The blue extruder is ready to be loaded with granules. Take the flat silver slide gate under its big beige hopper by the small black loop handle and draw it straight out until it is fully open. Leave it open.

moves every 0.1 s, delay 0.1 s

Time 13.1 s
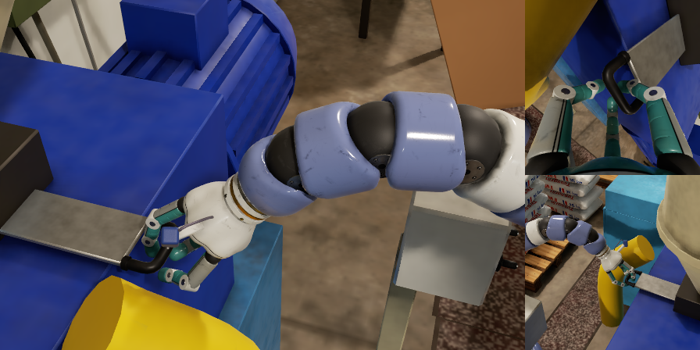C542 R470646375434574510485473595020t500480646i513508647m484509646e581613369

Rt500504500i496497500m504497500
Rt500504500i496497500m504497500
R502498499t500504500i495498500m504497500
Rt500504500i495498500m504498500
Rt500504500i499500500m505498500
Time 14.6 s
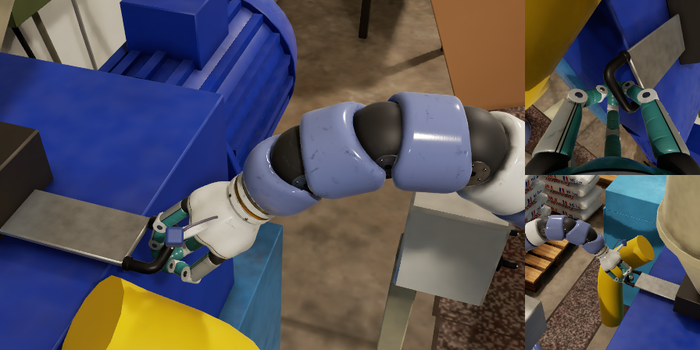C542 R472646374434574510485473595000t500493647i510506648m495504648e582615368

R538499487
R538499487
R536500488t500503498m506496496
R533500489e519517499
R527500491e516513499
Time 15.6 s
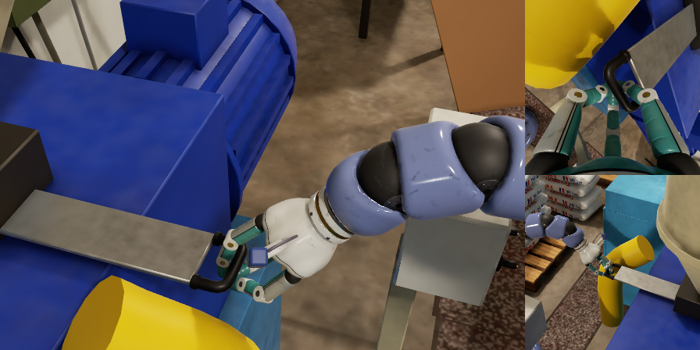C542 R493646368434574510485473595002t500492646i512507649m496504647e596628367

hold
Ri487493494
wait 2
R502496499t500499499i489494494m501499498
R500494500t500485501i502502497m487507501
R500492500t500472501i516510497m475514501
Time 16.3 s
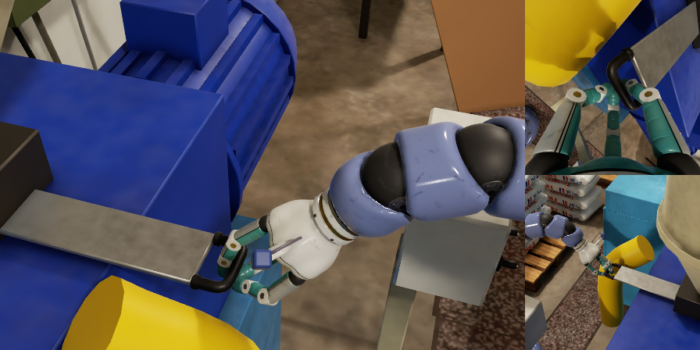C542 R493646368434575510485473595005t500491646i515508650m496505647e596628367

R502489500t500471500i520511497m470516500
R506486500t500479499i520511498m477512499
R510483499t500490499i511506499
R518476497t500497500i504503500
R524471496
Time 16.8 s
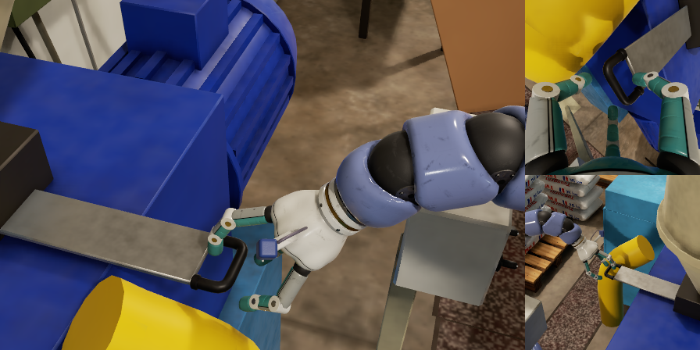C542 R496641367434574510485473595068t500458646i536521647m464522647e596626367

R530466495
R531463495t500501500m501499500
R529466495m501499500
R523472496
R515481497
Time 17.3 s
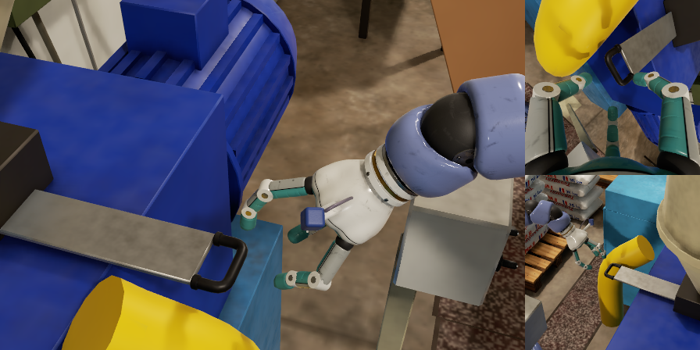C542 R505629366433574510485473595067t500459646i536521647m464521647e599623366

R508490499
hold
hold
hold
hold
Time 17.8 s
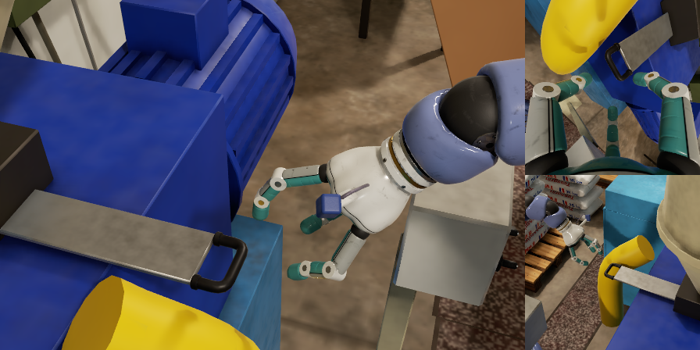C542 R508626366434574510485473595067t500459646i536521647m464521647e599621365

hold
hold
R501500499
hold
hold
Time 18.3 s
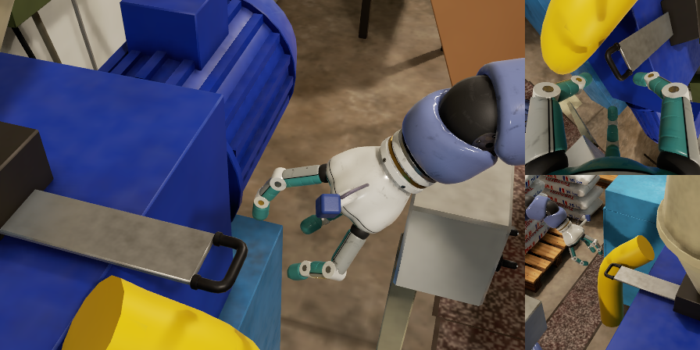C542 R508626366434574510485473595067t500459646i536521647m464521647e599621365

done
